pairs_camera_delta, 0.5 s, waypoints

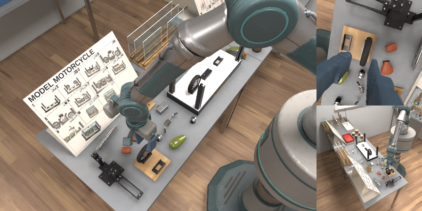R -58 121 892, 3 54 84, -77 -52 37, 34. Base. Camera 1706, -2 -55 -83

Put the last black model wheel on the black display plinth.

position x=-2 y=+18 z=+20 rotation rx=-0.4 ry=-0.5 rz=+0.0 | base forward=+0 left=+0 turn_left=+0.0
